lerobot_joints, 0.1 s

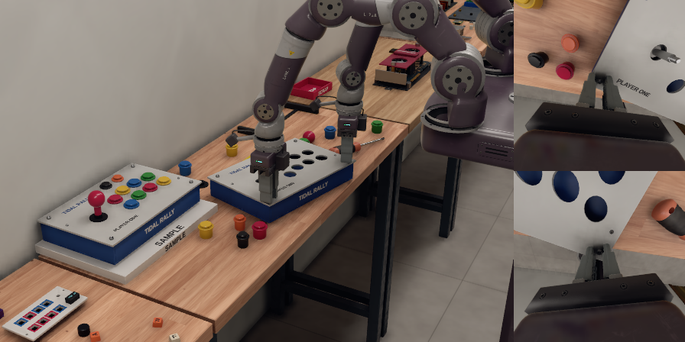R joints -35 35 38 89 -1 18 -165, 365 23 72, 0 -1 -100, 34 -94 0, 17. L joints 18 38 36 83 0 22 165, 438 310 72, 0 0 -100, 4 -100 0, 18. Torso joints 838. Base. Camera -302 1646 893, 45 -78 -44, -87 -50 -1
{"right_j1.pos": -34.9, "right_j2.pos": 35.4, "right_j3.pos": 37.7, "right_j4.pos": 89.2, "right_j5.pos": -0.7, "right_j6.pos": 17.9, "right_j7.pos": -164.5, "right_grip.pos": 18, "left_j1.pos": 17.7, "left_j2.pos": 38.3, "left_j3.pos": 36.2, "left_j4.pos": 83.4, "left_j5.pos": 0.2, "left_j6.pos": 22.2, "left_j7.pos": 164.7, "left_grip.pos": 19, "t1.pos": 837.8, "forward.pos": 0.0, "left.pos": 0.0, "turn_left.pos": 0.0}

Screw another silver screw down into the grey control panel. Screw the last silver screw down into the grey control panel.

{"right_j1.pos": -34.6, "right_j2.pos": 35.3, "right_j3.pos": 37.8, "right_j4.pos": 89.2, "right_j5.pos": 0.6, "right_j6.pos": 17.6, "right_j7.pos": -148.9, "right_grip.pos": 0, "left_j1.pos": 17.7, "left_j2.pos": 38.3, "left_j3.pos": 36.1, "left_j4.pos": 83.3, "left_j5.pos": 0.1, "left_j6.pos": 22.3, "left_j7.pos": 147.5, "left_grip.pos": 0, "t1.pos": 837.8, "forward.pos": 0.0, "left.pos": 0.0, "turn_left.pos": 0.0}
